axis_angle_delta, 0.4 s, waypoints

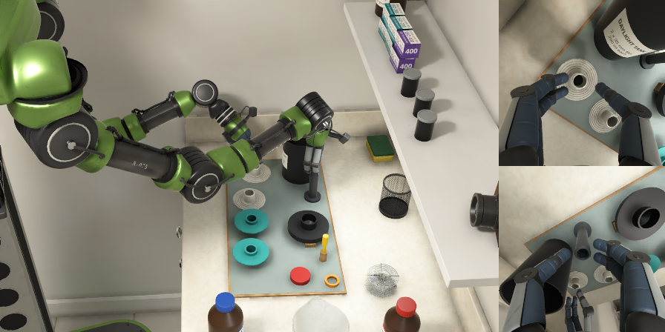R 723 13 132, 0 0 -100, -62 -79 0, 33, tips 0 -26 145, 12 25 147, -12 25 147. L 594 162 76, 41 -5 -91, 32 -93 19, 39, tips 0 29 146, 12 -28 146, -12 -28 146. Base. Camera 104 -1242 1304, 25 72 -65, 95 -32 1

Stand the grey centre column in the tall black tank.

right position: 0.0 0.0 -0.3; rotation: 0.35 0.93 -0.09 0.1; gripper: 3.2; thumb: 0.0 0.2 0.0; index: 0.0 -0.2 0.0; middle: 0.0 -0.2 0.0
left position: 0.0 0.0 0.0; gripper: 4.0; thumb: 0.0 -0.1 0.0; index: 0.0 0.0 0.0; middle: 0.0 0.0 0.0
base: 0.0 0.0 0.0
